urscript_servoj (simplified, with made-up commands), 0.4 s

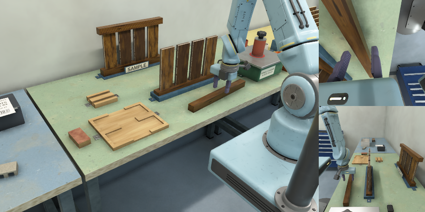R joints 13 37 -7 130 12 17 -133, 424 -123 51, -1 0 -100, -100 -8 1, 48. Torso joints 536. Base. Camera -206 688 592, 67 -51 -53, -59 -81 2
servoj([0.2271, 0.6441, -0.1218, 2.2674, 0.2094, 0.2892, -2.3273])
rq_move(84)
set_torso([0.536])
set_base([0.000, 0.000, 0.0000])

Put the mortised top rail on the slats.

servoj([0.2346, 0.7346, -0.0956, 2.2383, 0.2337, 0.2118, -2.2969])
rq_move(141)
set_base([0.000, 0.000, -0.0001])
